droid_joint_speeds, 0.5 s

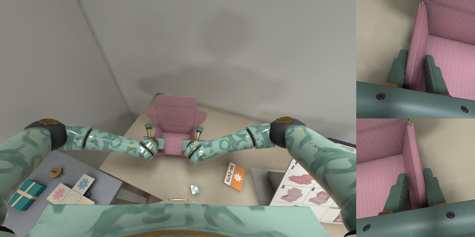R joints 66 20 -116 102 41 -95 143, 434 -80 36, 65 -6 -76, -8 -100 1, 26. L joints 65 30 -114 105 30 -81 128, 448 120 35, 65 -3 -76, -7 -100 -1, 26. Torso joints 405. Base. Head 0 52. Camera 120 0 635, 62 0 -79, 1 -100 0

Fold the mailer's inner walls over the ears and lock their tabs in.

[-0.02, 0.02, -0.01, -0.01, -0.02, 0.00, 0.00, 0.93, -0.01, 0.02, -0.01, -0.02, -0.03, 0.04, -0.02, 0.92, 0.000, 0.000, 0.000, 0.000, 0.00, 0.00]
